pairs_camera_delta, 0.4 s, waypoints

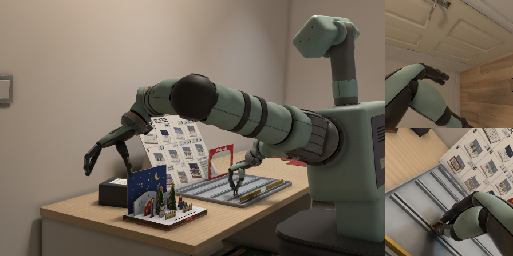R 158 218 1988, -8 98 15, -84 -15 51, 0, tips 13 34 104, 18 45 105, 3 45 106. L -196 105 1286, 1 97 -25, 98 4 20, 81, tips 13 10 103, 18 -89 104, 3 -90 105. Base. Camera 508, 4 -99 -13

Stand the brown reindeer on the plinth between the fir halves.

R: position x=+0 y=-20 z=-3 thumb thumb_x=+2 thumb_y=+12 thumb_z=-5 index index_x=-1 index_y=-6 index_z=-3 middle middle_x=+1 middle_y=-6 middle_z=-3 | L: position x=+0 y=+0 z=+0 rotation rx=+0.1 ry=+0.0 rz=+0.0 thumb thumb_x=+0 thumb_y=+0 thumb_z=+0 index index_x=+0 index_y=+0 index_z=+0 middle middle_x=+0 middle_y=+0 middle_z=+0 | base forward=+0 left=+0 turn_left=+0.0
